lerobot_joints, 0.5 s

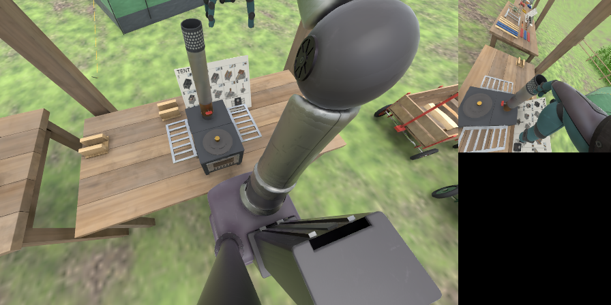R joints 37 10 20 64 35 100 -75, 462 -28 591, 0 1 -100, 40 92 1, 90, tips 15 -6 124, 24 99 125, 6 99 125, -10 40 66, -21 40 59. Torso joints 597. Base. Camera 0 133 802, 41 -14 -90, -32 -95 0
{"j1.pos": 36.8, "j2.pos": 10.3, "j3.pos": 20.1, "j4.pos": 63.6, "j5.pos": 34.5, "j6.pos": 100.0, "j7.pos": -75.2, "grip.pos": 93, "thumb_x.pos": 14.9, "thumb_y.pos": -5.6, "thumb_z.pos": 124.4, "index_x.pos": 23.8, "index_y.pos": 99.1, "index_z.pos": 125.3, "middle_x.pos": 6.0, "middle_y.pos": 98.8, "middle_z.pos": 125.4, "ring_x.pos": -10.2, "ring_y.pos": 40.3, "ring_z.pos": 65.9, "little_x.pos": -21.3, "little_y.pos": 39.5, "little_z.pos": 59.4, "t1.pos": 597.4, "forward.pos": 0.0, "left.pos": 0.0, "turn_left.pos": 0.0}

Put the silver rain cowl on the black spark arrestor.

{"j1.pos": 47.1, "j2.pos": 10.3, "j3.pos": 14.4, "j4.pos": 80.0, "j5.pos": 33.9, "j6.pos": 99.5, "j7.pos": -102.2, "grip.pos": 93, "thumb_x.pos": 15.0, "thumb_y.pos": -5.6, "thumb_z.pos": 124.4, "index_x.pos": 23.7, "index_y.pos": 99.3, "index_z.pos": 125.2, "middle_x.pos": 5.9, "middle_y.pos": 99.1, "middle_z.pos": 125.4, "ring_x.pos": -10.2, "ring_y.pos": 40.4, "ring_z.pos": 65.3, "little_x.pos": -20.9, "little_y.pos": 39.5, "little_z.pos": 59.6, "t1.pos": 597.4, "forward.pos": 0.0, "left.pos": 0.0, "turn_left.pos": 0.0}
